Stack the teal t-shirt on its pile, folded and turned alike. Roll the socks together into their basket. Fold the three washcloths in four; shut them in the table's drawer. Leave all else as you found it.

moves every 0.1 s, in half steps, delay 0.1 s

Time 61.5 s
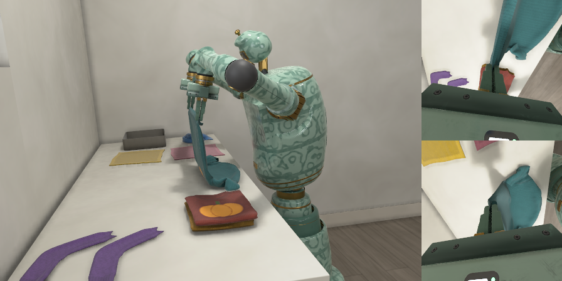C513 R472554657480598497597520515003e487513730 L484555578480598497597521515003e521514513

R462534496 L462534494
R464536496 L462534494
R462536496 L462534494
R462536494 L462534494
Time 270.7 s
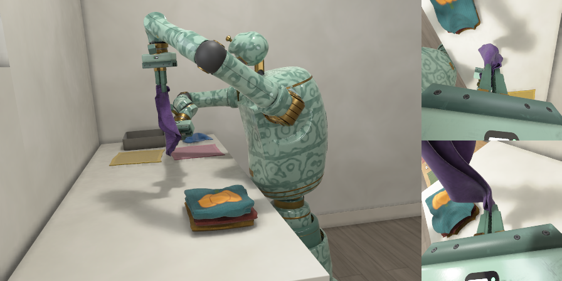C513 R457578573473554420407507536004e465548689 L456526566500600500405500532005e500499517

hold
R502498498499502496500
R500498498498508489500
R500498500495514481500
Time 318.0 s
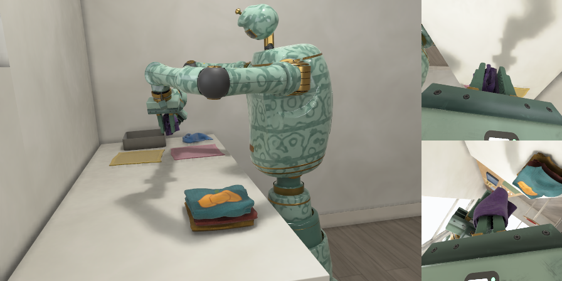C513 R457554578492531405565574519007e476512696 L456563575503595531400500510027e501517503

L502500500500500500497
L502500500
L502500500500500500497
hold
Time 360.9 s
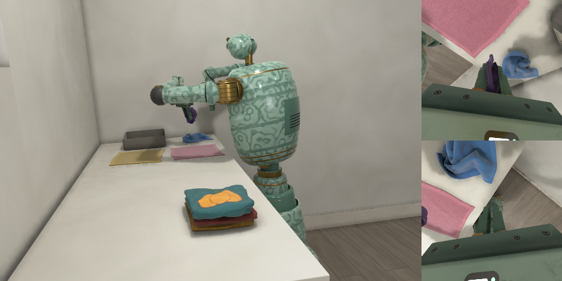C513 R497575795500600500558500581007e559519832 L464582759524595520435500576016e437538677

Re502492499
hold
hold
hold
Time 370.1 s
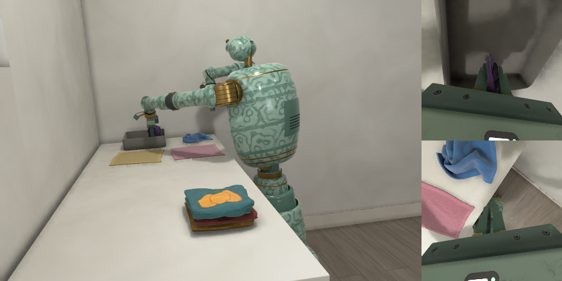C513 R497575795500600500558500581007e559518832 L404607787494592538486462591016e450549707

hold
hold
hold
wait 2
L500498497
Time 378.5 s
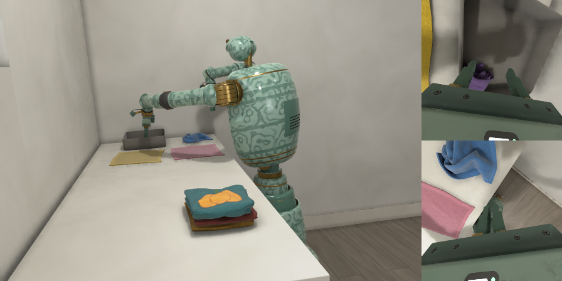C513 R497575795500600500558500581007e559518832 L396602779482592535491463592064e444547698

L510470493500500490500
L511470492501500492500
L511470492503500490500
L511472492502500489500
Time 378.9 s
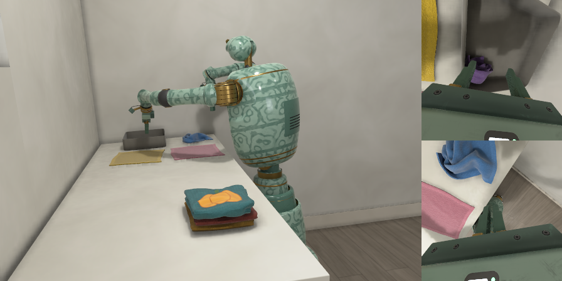C513 R497575795500600500558500581007e559518832 L398596778489592536488462592064e443544697

L511478495
L509484496499500496500
L505490497500500497500
hold
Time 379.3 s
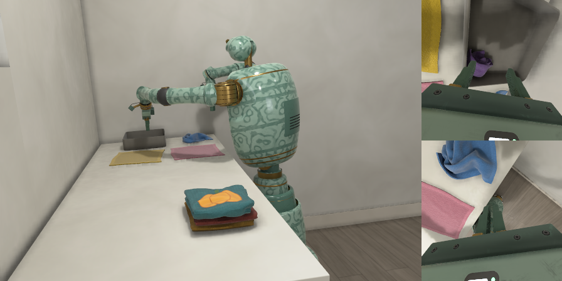C513 R497575795500600500558500581007e559518832 L400592777493593537486463592064e442541695

hold
hold
R498510501500494500504 L514492488497508502500
R496524505500486500510 L527482476493518505497
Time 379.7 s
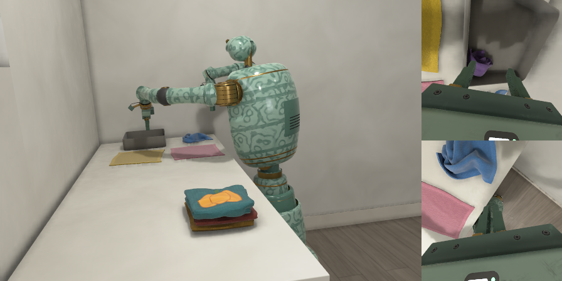C513 R497575795500600500558500582007e559518832 L400592777494593537487463592064e442541695

R491536509500480500500 L540472462491526504500
R491542511500474500505 L548470454487530506500
R491546511500472500500 L552468452486534508500
R491544511500472500506 L552468452486536508495
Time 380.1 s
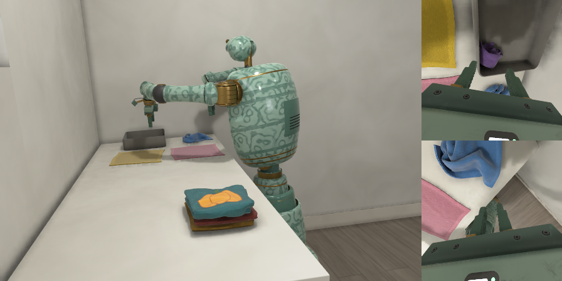C513 R495583797500600500544500590022e558523833 L409586769495595531507469595061e439537685

R491540509500470500500 L547470455485536506500
R492534506500472500500 L542476458485534506500
R493528505500478500500 L535482466489534505500
R495522503500482500504 L530486469491536504500
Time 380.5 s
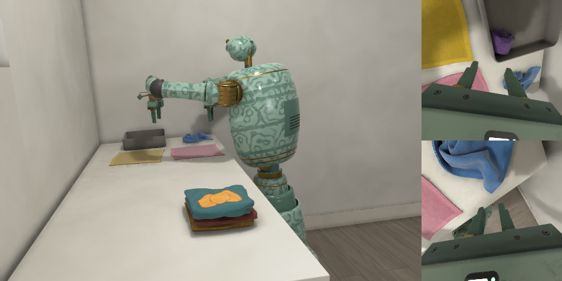C513 R493592799500600500525500597028e556531833 L418581760497597523532480592056e437530677

R497520502500486500500 L526488472493538505500
R497518502500490500500 L526488474495538503497
R497518502500494500500 L526490474495538503500
R498516501500494500500 L526492477495538503500
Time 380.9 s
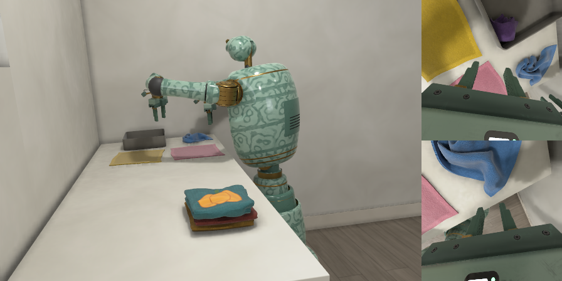C513 R492596800500600500515500599032e555535833 L423578754499598519557485581053e437527673

R498516501500494500500 L524490478497538502500
R497516502501492502503 L523490477497536502500
R498516501501492502500 L523492477495536503500
R498514501500494500500 L523492477495536503497
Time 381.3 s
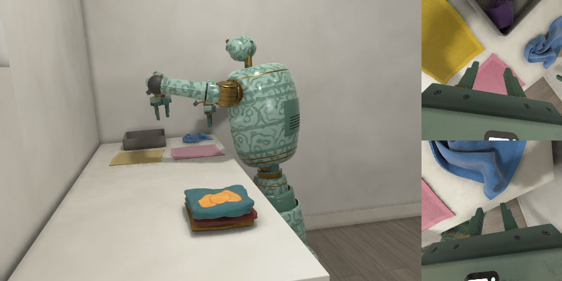C513 R491600800500600500510500599035e555538833 L428577749501599516577489562053e437525669

R498514501500494500500 L522492479497538502500
R497514500500492500500 L519492479497538502500
R498514501500492500500 L518492480495536503500
R498512501498492501504 L519492482495536503500
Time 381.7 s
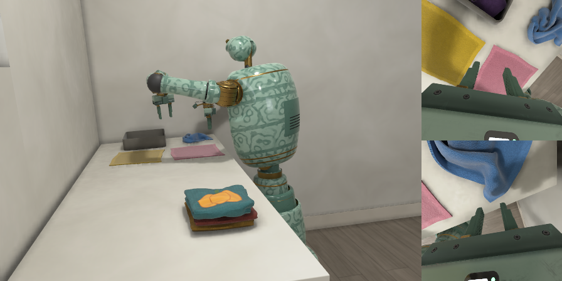C513 R490603801500600500505500600035e554540833 L432575745503599513592492539050e437523665

R498510501498492501500 L519494482497538502500
R500510500500494500503 L516494481497538502500
R500510500500494500500 L515496482495536503500
R498510501500494500500 L514496485495536503497
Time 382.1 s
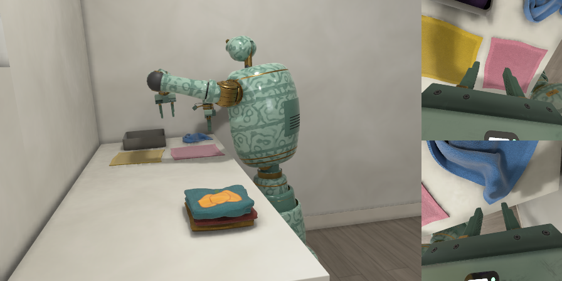C513 R490606801500600500500500600040e554542833 L436574741504599509599495512050e437521663

R498508501500492500500 L514494488497536502497
R499506498500492500500 L512494486497536502500
R499506498500492500503 L511496488495538503500
R500506500500494500504 L509496489495538503500
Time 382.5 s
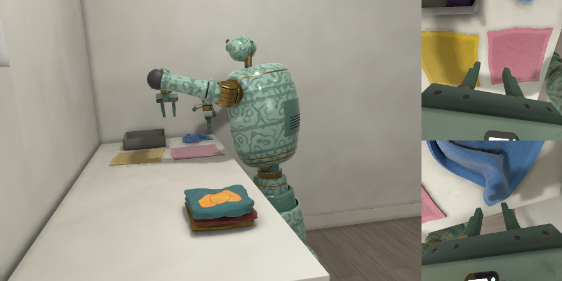C513 R490608801500600499494501600043e554544833 L439573738503600506599498485047e438519662

R501504502500494500500 L507496493495538503500
R500502500501492502500 L506498491497536502500
R500502500501492502500 L505498494497536502500
R500502500500494500500 L504498495497536502500
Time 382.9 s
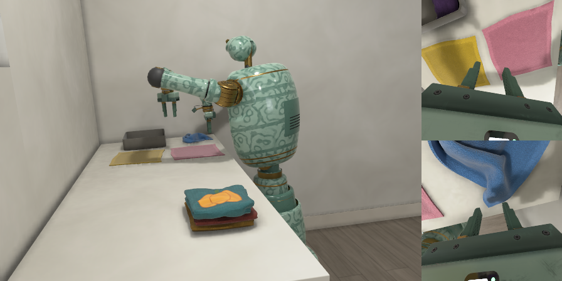C513 R489609801500600500489500599044e554545833 L440573737502600502591499459047e439517663

R500500500500494500500 L503498498497528502500
L502498499497520502500
R502498499500498500500 L500498497
hold
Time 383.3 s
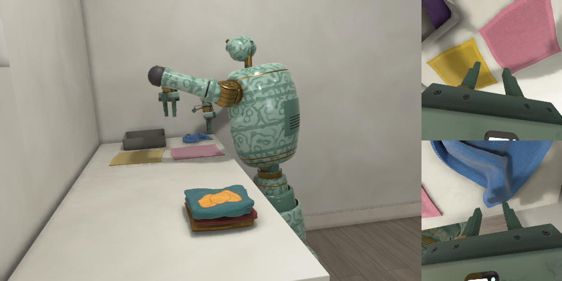C513 R489609801500600500486500599044e554545833 L440573736500600500581499442047e439515664

hold
hold
R500506497502500499500
R499514496503498500500
R499522496506496501500
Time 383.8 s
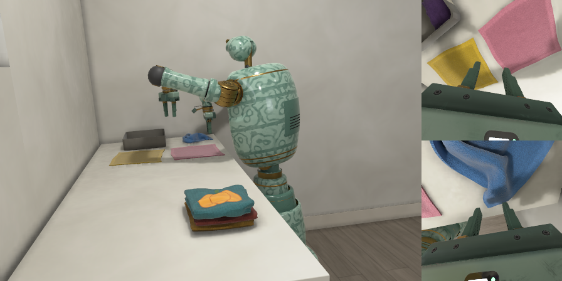C513 R489610801500600501485500599044e554545833 L440573736500600500581500442047e439515663

R499526496506494501500
R498528494506494501500
R498528494506496501500
R497522495506496501500
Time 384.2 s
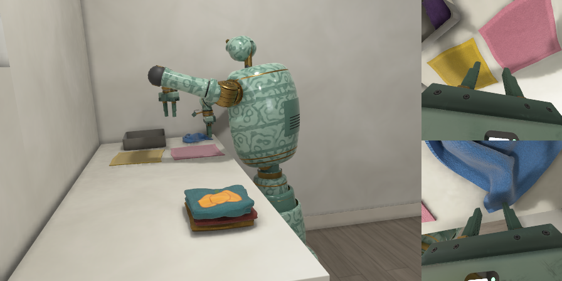C513 R489616800499600504481495598044e552548832 L440573736500600500582500442047e439515663

R498516497
hold
R502502499501500502500
hold
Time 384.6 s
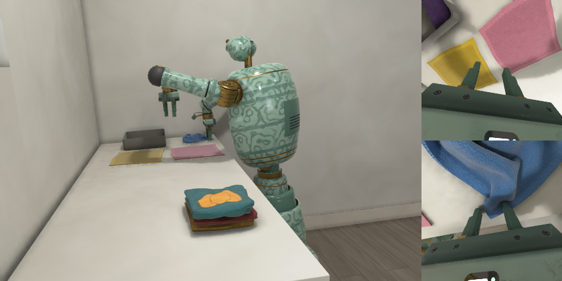C513 R488619800499600506480494598044e551551831 L440573736500600500582499442047e439515663

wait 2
R500500500
R500502500
R502504499
R502504499
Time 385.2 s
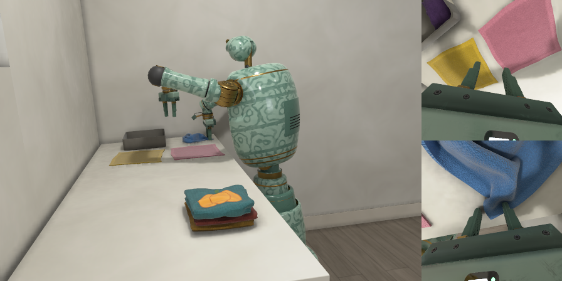C513 R488619800499600507480493598044e551551831 L440573736500600500582500442047e439515663

hold
R500502500
R500504500
R500504500
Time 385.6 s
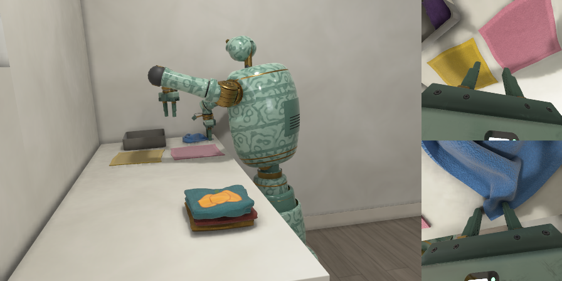C513 R488620800499600507480493598044e551551831 L440573736500600500582500442047e439515663

R500504500
R501504502500500500497
hold
R501504504502500499493
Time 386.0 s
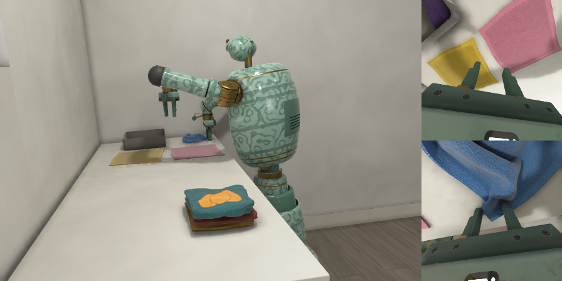C513 R488621800499600507480493598041e551552831 L440573736500600500582500442047e439515663

R499504506
R500504507500500500495
R499504508
R500502507500500500495 L501500502
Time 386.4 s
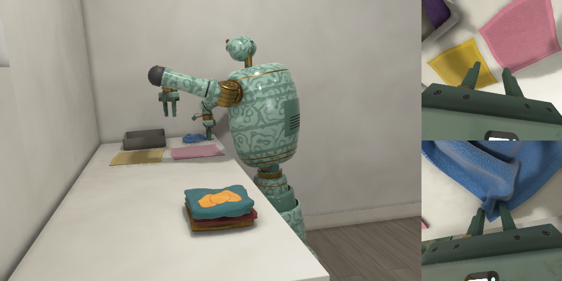C513 R488621801499600506480493598031e551552831 L440573736500600500582500442047e439515663

R500502507
R501502504500500500496
R501504504
R501504504500500500495
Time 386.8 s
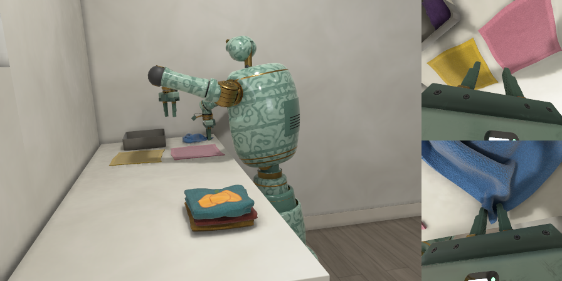C513 R488621802499600507480493598022e551552831 L440573736500600500582500442047e439515664

R500502507
R500504507500500500495
R500504507
R501504504500502500494
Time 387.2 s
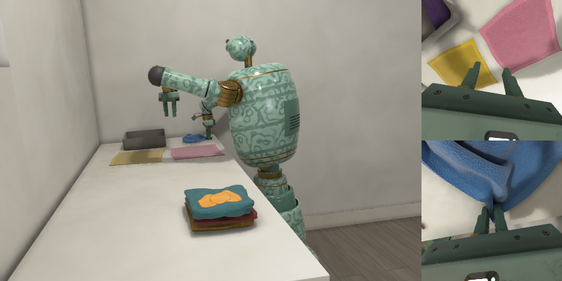C513 R487620803498600507480493598012e552552831 L440573736500600500582500442047e439515664

R500504507500502500494
R501504509
R500504507
hold
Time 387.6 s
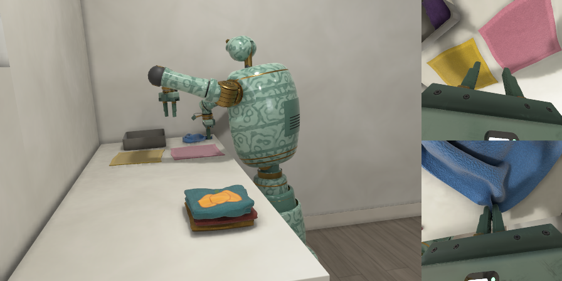C513 R487620804498600507480493598005e552552831 L440573736500600500582500442047e439515664

R501504502500500500490
hold
hold
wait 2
R500484500496500498500
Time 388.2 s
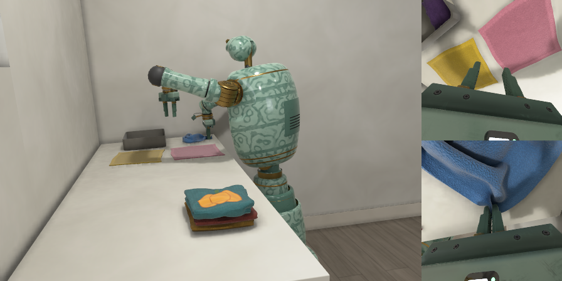C513 R487620804498600507480493598004e552552831 L440573736500600500582500442047e439515664

R496460498493500497500
R490434497490500497500
R488416496490500497500
R482408498493494497500
